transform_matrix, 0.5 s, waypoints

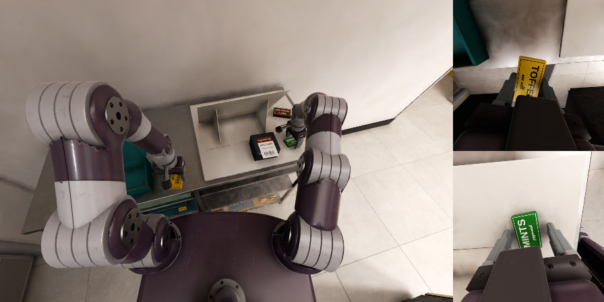R 566 -349 33, 5 -16 -98, -93 -36 1, 75. L 310 199 136, 1 0 -100, 0 -100 0, 49. Base. Head 0 57. Camera 14 -1 782, 54 0 -84, 0 -100 0
right matrix: 0.351 -0.935 0.055 0.566 -0.920 -0.355 -0.164 -0.349 0.173 0.007 -0.985 0.033; gripper: 0.075
left matrix: 1.000 -0.004 0.011 0.310 -0.004 -1.000 0.001 0.199 0.011 -0.002 -1.000 0.136; gripper: 0.049
base: 0.000 0.000 0.000
head: 0.000 0.994

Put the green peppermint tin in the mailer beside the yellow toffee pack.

right matrix: 0.350 -0.935 0.058 0.565 -0.921 -0.355 -0.162 -0.349 0.172 0.004 -0.985 0.028; gripper: 0.069
left matrix: 1.000 -0.004 0.011 0.310 -0.004 -1.000 0.001 0.199 0.011 -0.001 -1.000 0.136; gripper: 0.047
